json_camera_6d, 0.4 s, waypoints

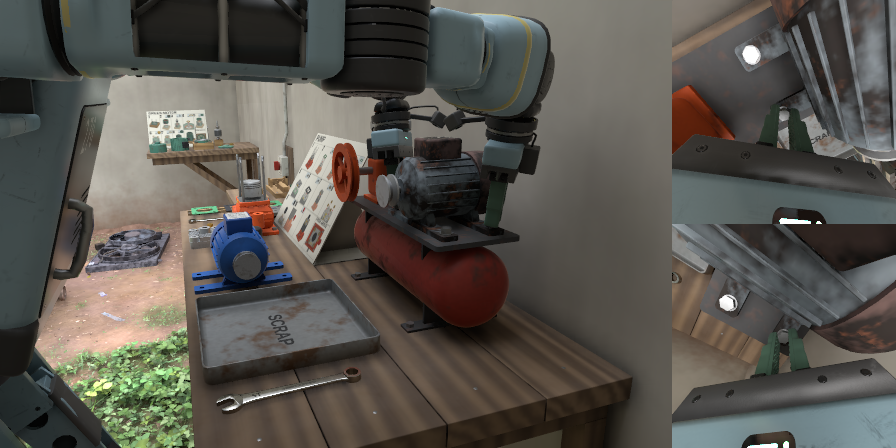R 241 -13 739, -4 91 41, 43 -36 83, 14. L 112 -46 874, 10 99 10, -36 13 -92, 14. Base. Camera 378, -2 -97 -26
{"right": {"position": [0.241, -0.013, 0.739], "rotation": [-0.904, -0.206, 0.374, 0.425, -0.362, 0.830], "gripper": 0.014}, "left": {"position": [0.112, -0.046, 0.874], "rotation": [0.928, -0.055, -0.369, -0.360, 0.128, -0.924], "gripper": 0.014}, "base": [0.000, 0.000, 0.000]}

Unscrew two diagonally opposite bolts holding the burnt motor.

{"right": {"position": [0.240, -0.013, 0.739], "rotation": [-0.898, 0.159, -0.410, -0.439, -0.390, 0.810], "gripper": 0.000}, "left": {"position": [0.109, -0.046, 0.876], "rotation": [0.862, -0.122, 0.492, 0.500, 0.045, -0.865], "gripper": 0.000}, "base": [0.000, 0.000, 0.000]}
